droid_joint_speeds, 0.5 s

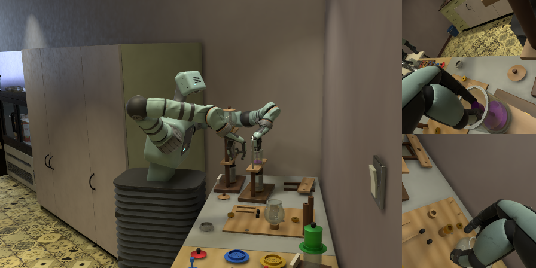R joints 55 133 -36 130 130 -48 26, 419 -345 266, 0 2 -100, 97 26 0, 19, tips 13 18 104, 13 61 105, 5 37 62. L joints 96 36 -55 85 146 -99 -20, 473 -30 218, -1 -1 -100, 50 86 -1, 4, tips 13 -28 104, 13 -50 106, 6 -38 53. Torso joints 161. Base. Camera 626 -1990 697, -21 96 -20, 98 20 -3

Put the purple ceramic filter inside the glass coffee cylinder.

[0.32, 0.11, -0.88, 0.00, 0.12, 0.33, -0.92, 0.48, 0.000, -0.026, 0.000, 0.000, 0.026, 0.000, 0.000, 0.000, 0.000, 0.14, 0.04, 0.02, -0.04, 0.12, -0.05, 0.12, 0.89, -0.002, 0.021, 0.004, -0.003, -0.020, 0.004, 0.000, 0.000, 0.000, 0.000, 0.000, 0.000, 0.000]
